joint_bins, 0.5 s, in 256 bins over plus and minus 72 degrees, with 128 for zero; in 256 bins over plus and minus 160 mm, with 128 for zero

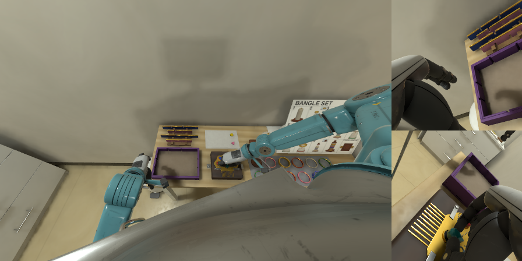R joints 68 66 -129 110 75 -1 -30, 266 -247 846, 2 5 -100, 34 94 5, 4, tips 18 33 106, 19 59 108, 7 45 65. L joints -7 9 -36 132 -20 -88 32, 319 97 951, 0 0 -100, -100 0 0, 96, tips 15 12 123, 21 -106 124, 4 -106 125. Torso joints 436. Base. Camera 100 -24 1482, 54 -19 -82, -33 -94 0

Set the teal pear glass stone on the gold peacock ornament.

124 128 132 127 128 127 129 0 128 128 128 128 128 128 128 128 128 128 128 128 128 128 128 128 255 128 128 128 128 128 128 128 128 128 128 128 128 128
